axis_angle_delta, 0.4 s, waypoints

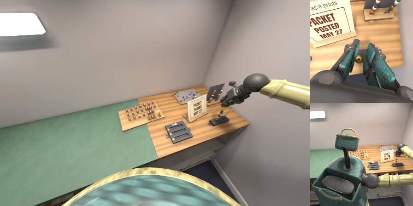R 701 -384 200, 41 3 -91, 8 -100 0, 19. Base. Camera 132 10 669, 73 10 -68, 14 -99 0

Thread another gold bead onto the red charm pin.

position: -0.2 -0.2 -0.2; rotation: -0.22 0.97 -0.11 0.2; gripper: 1.6
base: 0.0 0.0 0.0
